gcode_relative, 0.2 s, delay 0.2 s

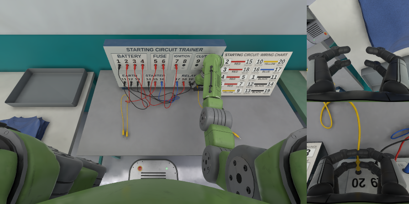R 604 -296 900, 10 0 -100, 0 100 0, 0, tips 18 -6 129, 18 4 128, -18 10 131, -18 -10 131. L 246 644 977, 7 -3 -100, 44 90 0, 33, tips 18 25 131, 18 -24 131, -18 -24 131, -18 24 131. Base. Head 0 60. Camera 98 2 1592, 50 0 -87, 0 -100 0

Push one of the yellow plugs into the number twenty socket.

T1 G91 G1 X5.1 Y-0.1 Z1.7 A-0.1 B0.1 C0.1 S0.0
